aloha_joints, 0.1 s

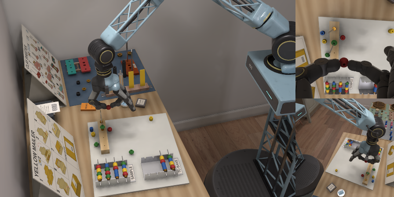R joints 23 53 37 86 -35 56 -158, 812 -3 174, -4 0 -100, -100 -3 4, 14, tips 0 -21 158, 30 95 176, 0 16 160, -30 100 174. Torso joints 585. Camera 841 1237 1228, -12 -76 -63, -99 16 0
[0.406, 0.929, 0.642, 1.494, -0.619, 0.971, -2.755, 0.09, 0.000, -0.021, 0.158, 0.030, 0.095, 0.176, 0.000, 0.016, 0.160, -0.030, 0.100, 0.174, 0.585]

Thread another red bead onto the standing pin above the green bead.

[0.392, 0.960, 0.644, 1.393, -0.614, 1.027, -2.791, 0.00, 0.000, -0.017, 0.156, 0.030, 0.095, 0.176, 0.000, 0.010, 0.157, -0.030, 0.096, 0.176, 0.585]
